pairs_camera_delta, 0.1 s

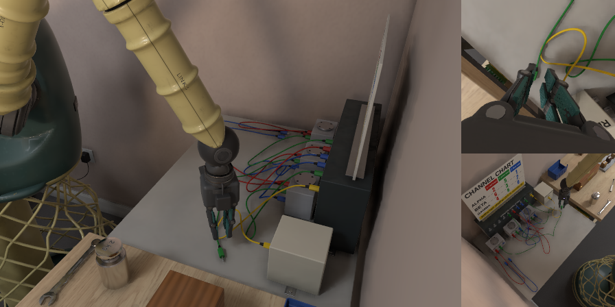R -24 176 877, 1 84 55, 98 -12 18, 20. Base. Camera 709, 0 -83 -55

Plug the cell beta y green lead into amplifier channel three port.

position x=-7 y=-37 z=+16 rotation rx=+0.1 ry=+6.2 rz=+4.1 | base forward=+0 left=+0 turn_left=+0.0
